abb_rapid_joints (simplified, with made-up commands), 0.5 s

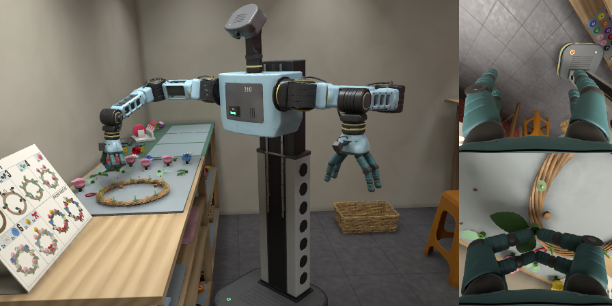R joints 100 73 -114 98 -92 70 117, 476 -395 77, 10 0 -100, 3 100 0, 4, tips 19 -10 108, 19 9 109, -19 5 108, -19 -6 108. L joints 96 134 -91 130 -91 96 -93, 203 500 159, 0 0 -100, 0 -100 0, 112, tips 19 66 131, 19 -66 131, -19 -66 131, -19 66 131. Torso joints 679. Base. Camera 1128 1018 513, -65 -72 -25, -73 68 -5
T_ROB_R: MoveAbsJ [99.6,73.3,-113.6,98.5,-92.0,70.3,117.3], v10, fine, tool0;
T_ROB_R: g_MoveTo 3.5;
T_ROB_R: Set_thumb [18.6,-10.4,108.3];
T_ROB_R: Set_index [18.6,9.3,109.1];
T_ROB_R: Set_middle [-18.6,5.2,107.8];
T_ROB_R: Set_ring [-18.6,-6.1,107.7];
T_ROB_L: MoveAbsJ [96.3,133.9,-90.5,130.5,-90.8,95.9,-93.4], v10, fine, tool0;
T_ROB_L: g_MoveTo 111.7;
T_ROB_L: Set_thumb [18.6,66.1,131.0];
T_ROB_L: Set_index [18.6,-66.1,131.1];
T_ROB_L: Set_middle [-18.6,-66.1,131.0];
T_ROB_L: Set_ring [-18.6,66.1,131.0];
Set_torso [679.5];
Set_base [0.0,0.0,0.0];

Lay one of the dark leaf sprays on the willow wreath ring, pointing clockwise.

T_ROB_R: MoveAbsJ [94.3,41.8,-111.4,67.2,-84.5,70.9,145.1], v300, fine, tool0;
T_ROB_R: g_MoveTo 0.0;
T_ROB_R: Set_thumb [18.6,-7.0,105.9];
T_ROB_R: Set_index [18.6,2.8,104.4];
T_ROB_R: Set_middle [-18.6,0.3,104.1];
T_ROB_R: Set_ring [-18.6,-0.4,103.8];
T_ROB_L: MoveAbsJ [96.2,134.1,-90.8,130.5,-90.9,95.7,-93.6], v10, fine, tool0;
Set_torso [681.0];
Set_base [-0.3,0.1,0.0];
